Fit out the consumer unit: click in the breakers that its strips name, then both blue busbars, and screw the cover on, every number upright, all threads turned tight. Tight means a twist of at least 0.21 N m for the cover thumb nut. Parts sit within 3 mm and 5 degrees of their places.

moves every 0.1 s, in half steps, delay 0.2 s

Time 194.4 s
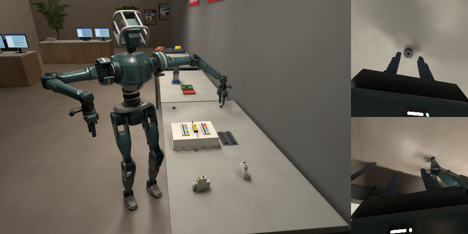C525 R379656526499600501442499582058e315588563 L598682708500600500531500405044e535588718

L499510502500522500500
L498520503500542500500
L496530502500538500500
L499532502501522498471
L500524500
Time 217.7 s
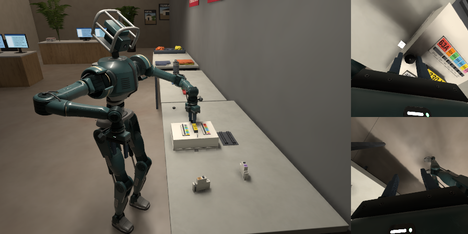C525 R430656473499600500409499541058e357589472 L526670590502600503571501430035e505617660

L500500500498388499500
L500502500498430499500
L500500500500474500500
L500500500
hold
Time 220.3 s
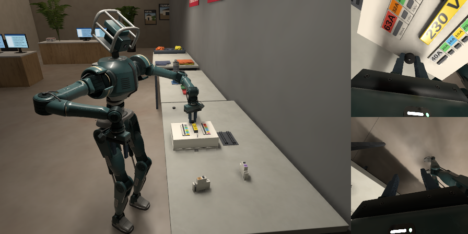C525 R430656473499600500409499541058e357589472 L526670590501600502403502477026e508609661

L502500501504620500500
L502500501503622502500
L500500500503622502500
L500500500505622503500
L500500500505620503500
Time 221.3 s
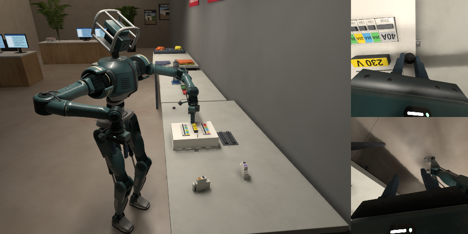C525 R430656473499600500409499541058e357588472 L526670590502600501530498595026e509603661

L500500500506572499500
L500500500504528498510
L500500500501506498509
hold
hold
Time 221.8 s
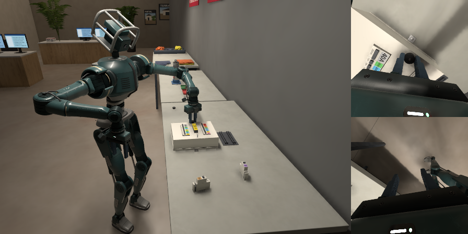C525 R430656473499600500409499541058e357588472 L526670590501600503587498548031e510601660

L500500500501492498500
L500500500501450498500
L500500500498406499500
L502500501497384498500
L501500503497380498500
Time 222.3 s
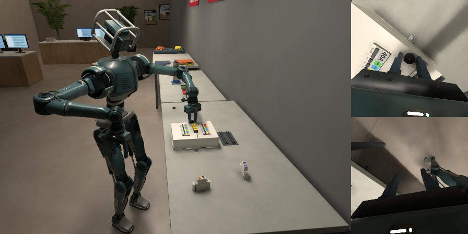C525 R430656473499600500409499541058e357588472 L526670590502600503573496568035e510602660

L499500502497380498500
L500500500497380498500
L502500501497380498500
L499500502497380498500
L499500502497380498500
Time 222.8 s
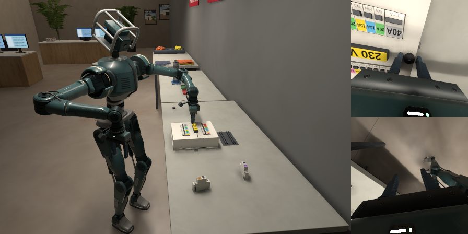C525 R430656473499600500409499541058e357588472 L526670590502600503484498599035e509604661

L500500500497378498500
L500500500498380499500e498506499
L498500499498380499500
L498500499498380496500
L497502501498380496500
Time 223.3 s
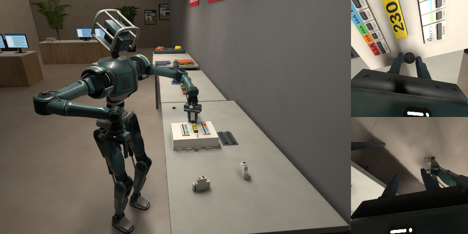C525 R430656473499600500409499541058e357588472 L526670591502600503402501519035e508607661

L500500500497378498500
L500500500497382498500
L500500500497380498500
L498500499497380498500
L498500499498380499500
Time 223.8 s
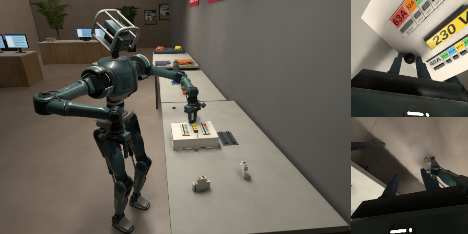C525 R430656473499600500409499541058e357588472 L526670591502600503439504420035e507612661

L498500499498380499500
L500500500497380498500
L501500498497380498500
L499500497497380498500
L501500498498380499500
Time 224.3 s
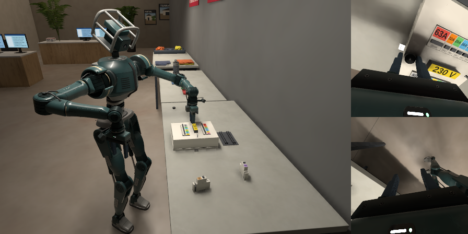C525 R430656473499600500409499541058e357588472 L526670590502600503544502410035e505617660

L501500498498380499500e496514495
L500502500498386499500
L500500500499428497500
L500500500500474500500
L500500500500496500500
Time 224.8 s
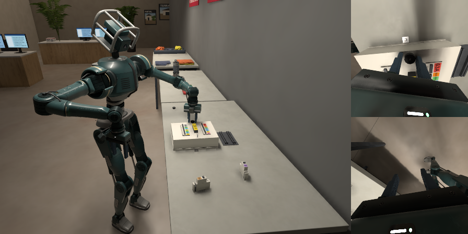C525 R430656473499600500409499541058e357589472 L526670590502600503600499493035e504621659

hold
L500500500500500500480
hold
hold
hold
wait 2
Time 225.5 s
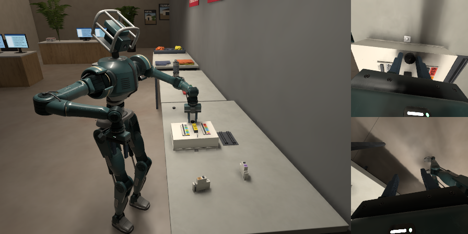C525 R430656473499600500409499541058e357589472 L526670590502600503600498498035e503621659

hold
hold
L498500499500508500490
L497500501502548501490
L497500501502592501500
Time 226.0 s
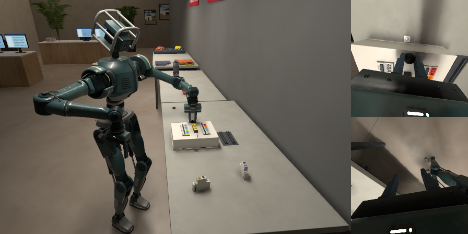C525 R430656473499600500409499541058e357589472 L526670590502600503600498496025e504621659

L497500501503614502500
L497500501503620502500
L499500502503620502500
L499500502505618503500
L499500502505618503500
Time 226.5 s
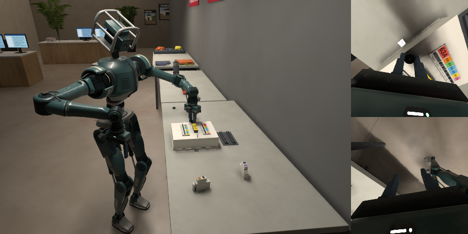C525 R430656473499600500409499541058e357589472 L526670590503600502554500416025e505616661

L499500502505618503500
L499500502506618501500
L499500502506618501500
L501500503506618501500
L501500503506620501500
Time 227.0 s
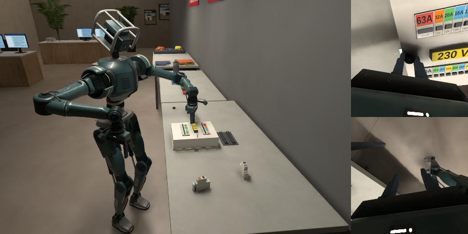C525 R430656473499600500409499541058e357589472 L526670590502600501461502408025e506613661

L501500503506616501500
L501500503507618500500
L502500501506616499500
L502500501504618500500
L502500501504618500500
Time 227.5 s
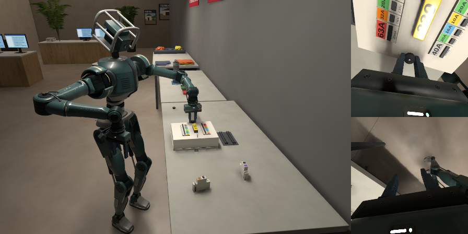C525 R430656473499600500409499541058e357589472 L526670590502600502400502492025e508609661

L502500501504618500500
L500500500504618500500
L500500500504618500500
L500500500506620501500
L500500500505618503500
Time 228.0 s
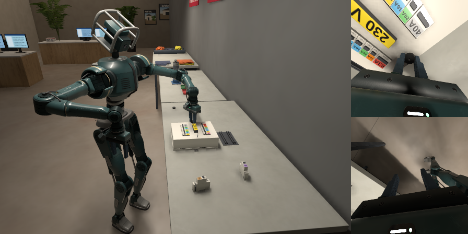C525 R430656473499600500409499541058e357589472 L526670590502600502455500589025e509605661

L500500500505618503500e505482491
L500500500506612501500
L500500500504572500500
hold
hold
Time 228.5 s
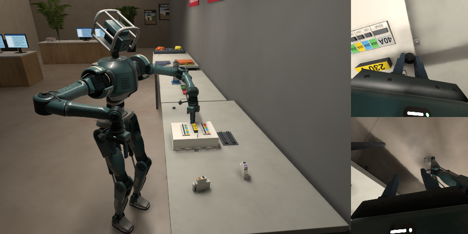C525 R430656473499600500409499541058e357588472 L526670590502600502542498591025e509602661

L500500500503506499500
hold
L500500500503504499519
hold
L500500500
L500500500500502500500
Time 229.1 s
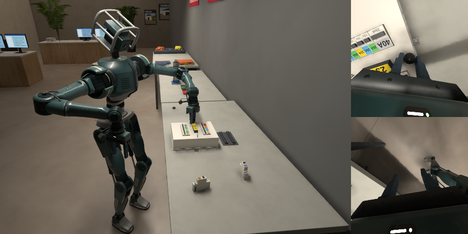C525 R430656473499600500409499541058e357588472 L526670590502600503547497588040e510602660

L499496502
L497478508500500500500
L495458520500496500500
L485460554500488500500
L475474590500480500500
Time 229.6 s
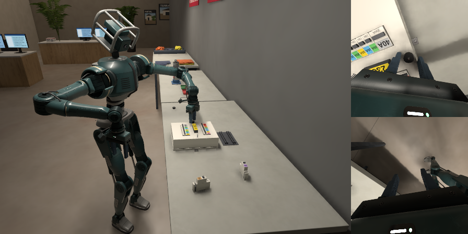C525 R430656473499600500409499541058e357588472 L526666592502600503547497588044e510600662

L466488616500476500500
L464496623500476500500
L462502627500474500500
L462502627500472500500
L462502630500472500500
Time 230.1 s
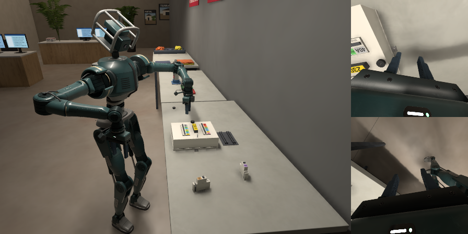C525 R430656473499600501409499541058e357588472 L517662621502600503527497596044e498596691

L463502628500474500500
L462502630500474500500
L462502630500474500500
L462502627500472500500
L463502625500472500500e377462546
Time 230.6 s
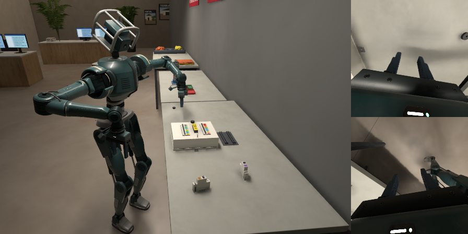C525 R430656473499600501409499541058e357588472 L508662652502600502505497600044e477590713

L463500628500474500500e377468532
L464504626500474500500
L465520624500474500500
L468540612500476500500
L475562586500482500500e467494501
